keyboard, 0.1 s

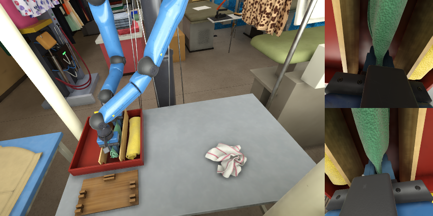R -345 679 643, 0 100 0, -99 0 -10, 17. L -327 679 465, 0 100 0, 100 0 10, 16. Base. Camera 708, -8 66 75, 99 12 0

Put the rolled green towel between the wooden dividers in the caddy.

R> x4 L> x4
